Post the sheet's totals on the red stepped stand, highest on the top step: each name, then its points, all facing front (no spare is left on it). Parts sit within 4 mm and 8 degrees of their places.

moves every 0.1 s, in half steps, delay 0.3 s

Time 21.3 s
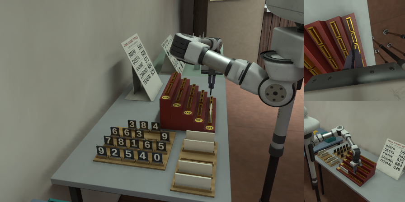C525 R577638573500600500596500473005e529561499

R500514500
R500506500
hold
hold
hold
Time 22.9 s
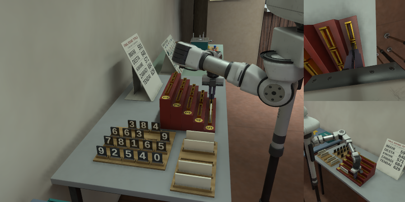C525 R577652574500600499597500477005e530568501

hold
hold
hold
R500476500
R498452497500502500500
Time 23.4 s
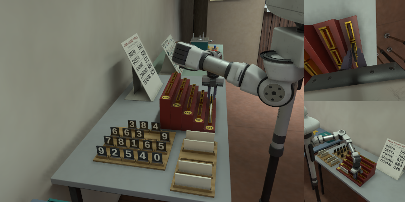C525 R577652574500600499597500477017e530568501

R487430482500508500500
R472426463500514500509
R455428441500520500500
R444436426500524500500
R438444415499528498500
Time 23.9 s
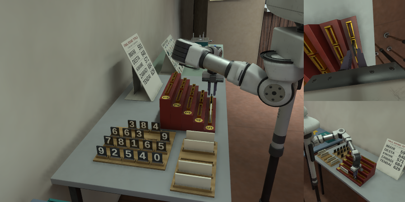C525 R576642572500600500596500473017e527561496

R436450412499532498500
R435456410497532499500
R434460408498532501500
R432462408498532501500
R432464408500532500500
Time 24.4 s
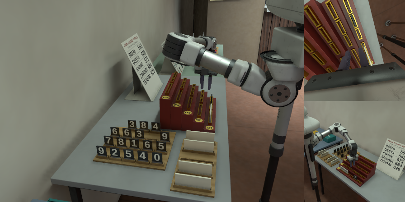C525 R561627553500600500588500452026e517553471

R432464408497532499500
R434466408497532499500
R434464408498532501500
R434464408500532500500
R433462409500532500500
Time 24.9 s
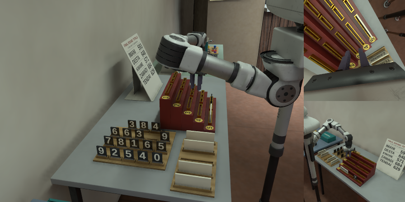C525 R544617530500600500571500429026e513551442

R433462409497532499500
R433460409497534499500
R434458411498534501500
R433458409498532501500
R434458411498532501500
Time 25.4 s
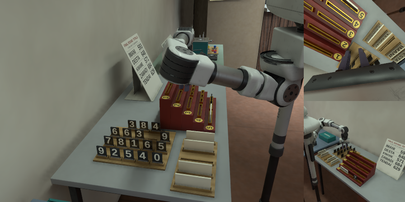C525 R526607505500600500546500411026e517554414

R434458411497534499500e538500430
R434458411499534498500e546486435
R434460408500532500500e545486442
R434464408500532500500e548480447
R432470408498534501500e542486456
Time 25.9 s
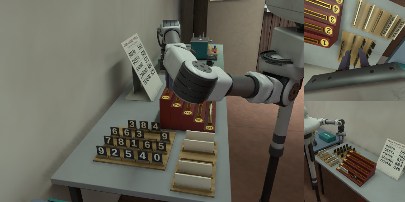C525 R511597485500600500521500402026e527556395

R430478409498534501500e541484463
R430494409498532501500e534494467
R431514410498530501500e526510469
R440544422500526500500e514534472
R450572436500520500500
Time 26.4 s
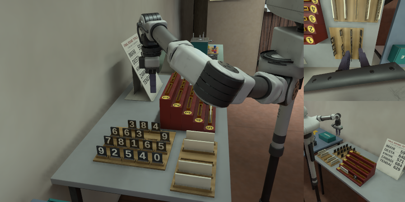C525 R493590462500600501493501400026e537553384

R468584460500512500500
R485580481498506501500
R497562495
R500542500
R500524500
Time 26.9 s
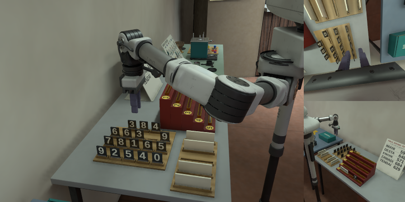C525 R481606446501600500476500403026e539563378

R500514500
R500506500
hold
hold
R513508515
